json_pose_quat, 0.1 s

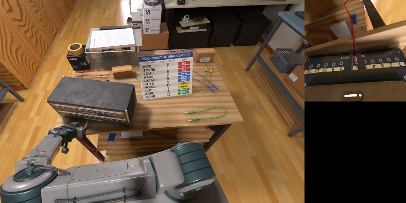R 479 398 813, 55 -25 -80, 43 90 1, 13. Base. Head -17 54. Camera -7 129 1609, 56 -17 -81, -29 -96 0
{"arm": {"position": [0.479, 0.398, 0.813], "rotation": [0.313, 0.209, 0.924, -0.065], "gripper": 0.013}, "base": [0.000, 0.000, 0.000], "head": [-0.293, 0.943]}

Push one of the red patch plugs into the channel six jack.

{"arm": {"gripper": 0.000}}
